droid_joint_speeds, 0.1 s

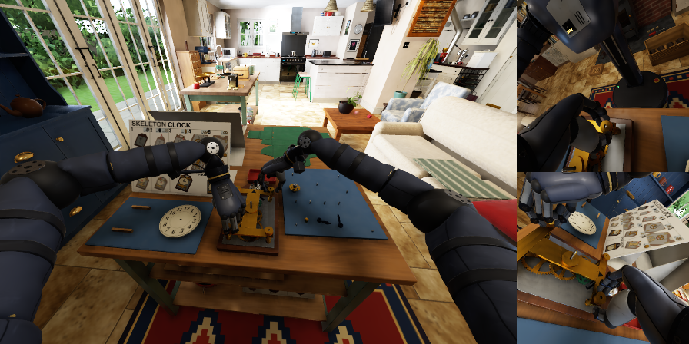R joints 82 22 -77 71 99 -65 -33, 611 -13 86, 0 -1 -100, 22 98 -1, 27, tips 15 26 124, 24 68 126, 6 69 126, -11 42 56, -22 42 51. L joints 94 37 -97 93 130 -87 -92, 442 117 86, 1 1 -100, 83 56 1, 16, tips 14 -31 124, 24 -63 125, 6 -62 124, -10 -40 63, -21 -39 57. Torso joints 579. Base. Camera 138 5 513, 80 5 -60, 6 -100 0

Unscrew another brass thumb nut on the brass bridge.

[0.17, 0.24, -0.45, 0.78, -1.21, 0.49, 2.53, 0.70, 0.000, 0.000, 0.000, 0.000, 0.000, 0.000, 0.000, 0.000, 0.000, 0.000, 0.000, 0.030, 0.000, 0.000, 0.000, 0.05, 0.51, -0.11, 0.55, -0.21, 1.04, 1.26, 0.98, 0.000, 0.000, 0.000, 0.000, 0.000, 0.000, 0.000, 0.000, 0.000, 0.000, 0.000, 0.000, 0.000, 0.000, 0.000, 0.022, 0.000, 0.000, 0.00]
